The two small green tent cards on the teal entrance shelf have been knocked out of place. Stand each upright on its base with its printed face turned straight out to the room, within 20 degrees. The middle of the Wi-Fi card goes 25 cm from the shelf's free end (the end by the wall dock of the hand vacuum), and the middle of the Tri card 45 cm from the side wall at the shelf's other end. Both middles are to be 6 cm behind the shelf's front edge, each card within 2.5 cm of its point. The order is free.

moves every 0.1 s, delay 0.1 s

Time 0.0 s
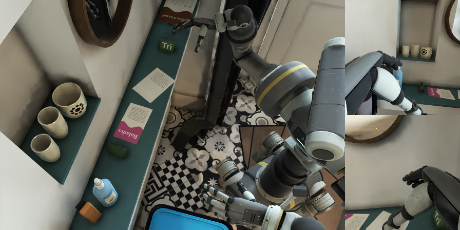C560 R509692435439556444422469555081t513490603i518589604m503590605r489590602l476588586e576749466 L529675303461558572591538519081t513510603i518411604m503411605r489410602l476412586e598724243

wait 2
Ri501500500r500491501l500498501
Rm501500500r500464495l502480506
Ri502500500m502500500r502446473l505455497
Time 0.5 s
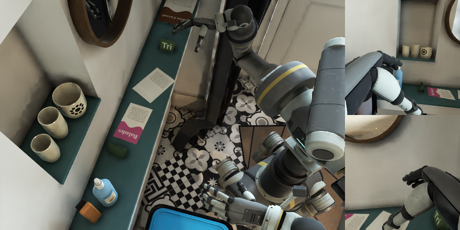C560 R509691435439556444422469555081t513490603i518589604m503590605r489588602l476587586e576749466 L529675303461558572591538519081t513510603i518411604m503411605r489410602l476412586e598724243

Rr502456456l506448473
Rl504467460
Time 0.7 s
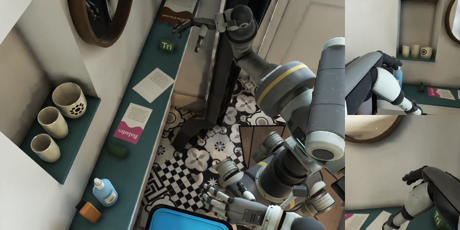C560 R509692435439556444422469554081t513490603i519589604m504590605r489554596l478566591e576749466 L529674303461557572591538519081t513510603i518411604m503411605r489410602l476412586e598724243

Rl502489468
Rl500500488
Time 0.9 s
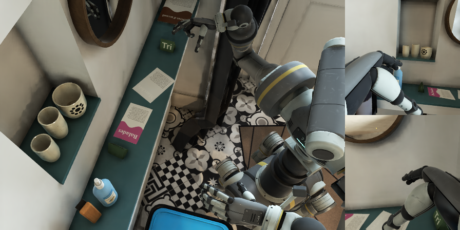C560 R509692435439556444422469555081t513490603i520589604m505590605r491533564l482532565e576749466 L529675303461557572591538519081t513510603i518411604m503411605r489410602l476412586e598724243

Ri500499501r500501495l500501496
R499501501502500499500t500503501i500495501m500496500r500501496
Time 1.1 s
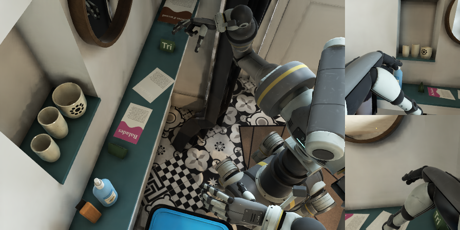C560 R509692435439556444422469555081t513489603i520589604m505590605r491533559l482532552e576749466 L529675303461557572591538519081t513510603i518411604m503411605r489410602l476412586e598724243

R498502502504500497500t500505501m500495500
R496503504507500494500i500497500m500495500
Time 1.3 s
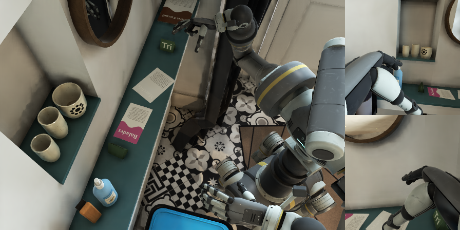C560 R509692435439557445422469554081t513490603i520587605m505589605r491534556l482533551e576749466 L529675303461557572591538519081t513510603i518411604m503411605r489410602l476412586e598724243

R494504505511500491500t500505501m500497500
R492506506513500489500t500514503i500496500m500492500r500500498l500500498
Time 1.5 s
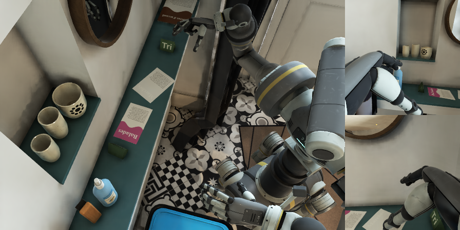C560 R509692436442562448421470553077t513494604i519581607m505585605r491534556l482533550e575746468 L529674303461557572591538519081t513510603i518411604m503411605r489410602l476412586e598724243

R491507507515500488500t500501500i500504498m500499500r501500500l500499500
R490507507515500488500t500505500i500505499m500498500r501500500l501500500
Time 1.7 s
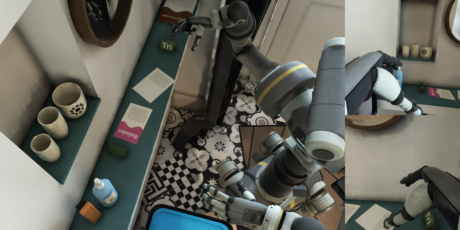C560 R507694437447571454418471550071t513497605i519579607m505583605r491534555l482533550e574742470 L529674303461557572591538519081t513510603i518411604m503411605r489410602l476412586e598724243

R490507507515500489500t500494498i501508497m500504500r500500501
R490508506515500489500t500495499m500502500
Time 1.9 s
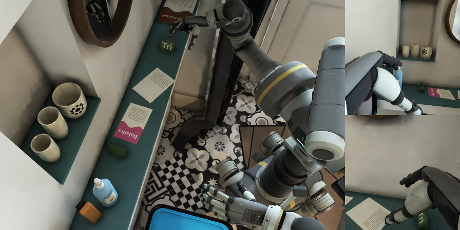C560 R505696439454581463416473547068t513500606i519580607m505581605r492534555l482533550e573737472 L529674303461557572591538519081t513510603i518411604m503411605r489410602l476412586e598724243

R489508507516500488500i501502499
R489508507516499488500
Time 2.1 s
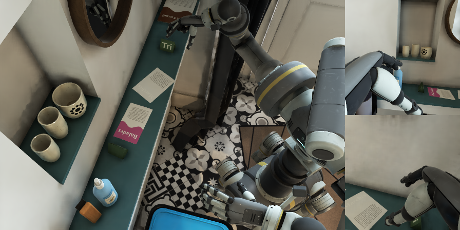C560 R503698441461588472413475543073t513497605i520582606m505583605r492534555l483533550e571733474 L529675303461557572591538519081t513510603i518411604m503411605r489410602l476412586e598724243

R489509507515499489500
R489510507515499490500
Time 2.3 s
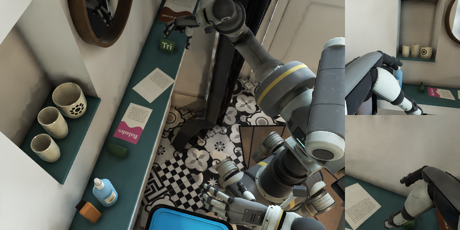C560 R501700443469594483411478540074t513495605i520581607m505583605r492534555l483533550e569728475 L529675303461557572591538519081t513510603i518411604m503411605r489410602l476412586e598724243

R489510507516499489500
R489510507516500489500
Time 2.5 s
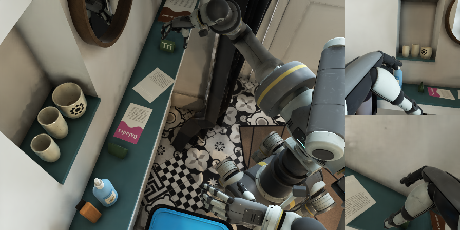C560 R499702445477597493409481537074t513495605i520580607m505583605r492534555l483533550e567725475 L529675303461557572591538519081t513510603i518411604m503411605r489410602l476412586e598724243

R489511507516500490500
R490512508516500490500e493483501
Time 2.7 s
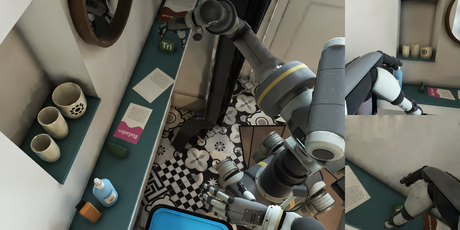C560 R497704446485599505408484535074t513495605i520580607m505583605r492534555l483533550e565721475 L529674303461557572591538519081t513510603i518411604m503411605r489410602l476412586e598724243

R490512508515500489500
R490513508515500489500
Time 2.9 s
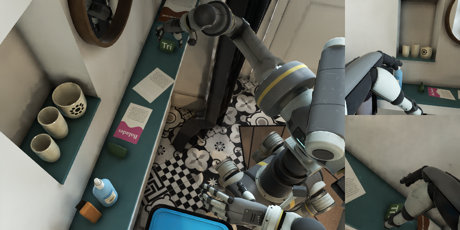C560 R495707449492598517406487533074t513495605i520580607m505583605r492534555l483533550e564718476 L529675303461557572591538519081t513510603i518411604m503411605r489410602l476412586e598724243

R490514509516500489500
R492514509515501490500
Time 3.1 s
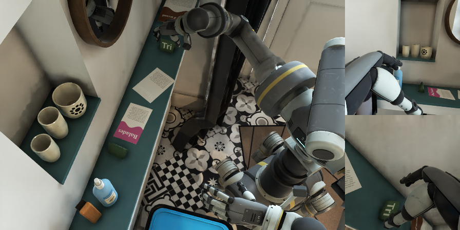C560 R493710451501596528406491532074t513495605i520580607m505583605r492534555l483533550e562715475 L529674303461557572591538519081t513510603i518411604m503411605r489410602l476412586e598724243

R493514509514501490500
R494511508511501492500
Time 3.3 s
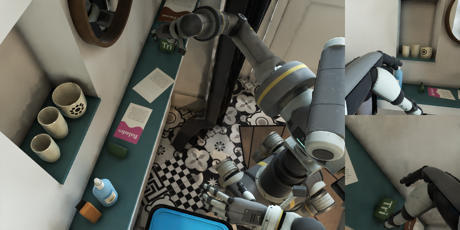C560 R491713453508592539405495531074t513495605i520580607m505583605r492534555l483533550e560713475 L529675303461558572591538519081t513510603i518411604m503411605r489410602l476412586e598724243

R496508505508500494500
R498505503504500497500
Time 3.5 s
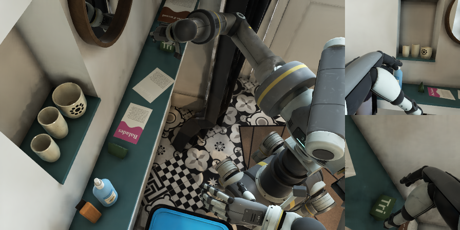C560 R490715455514587547405499532074t513495605i520580607m505583605r492534555l483533550e559712475 L529675303461557572591538519081t513510603i518411604m503411605r489410602l476412586e598724243

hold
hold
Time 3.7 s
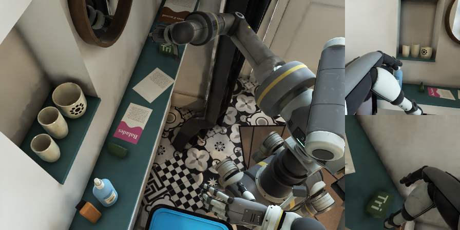C560 R490716456517585550405500532074t513495605i520580607m505583605r492534555l483533550e558711475 L529675303461557572591538519081t513510603i518411604m503411605r489410602l476412586e598724243

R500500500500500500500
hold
